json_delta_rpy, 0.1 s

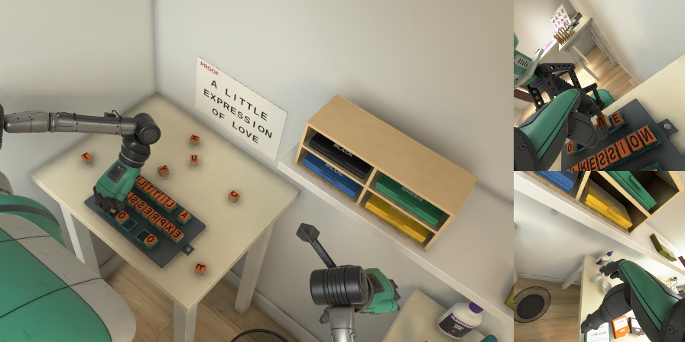R 544 -54 273, 0 0 -100, 100 0 0, 96, tips 15 -12 123, 21 106 124, 4 106 125, -13 107 122, -28 104 102. L 262 459 62, 0 0 -100, 92 40 0, 9, tips 15 -30 124, 15 -64 125, 7 -45 62, -10 -43 56, -22 -42 51. Base. Camera 132 -235 1060, 39 50 -77, 87 -47 13

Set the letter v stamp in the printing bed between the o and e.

{"left": {"position": {"x": 0.1, "y": -0.5, "z": -1.1}, "rotation": {"roll": 0.0, "pitch": 0.0, "yaw": 0.2}, "grip": 0.00}}
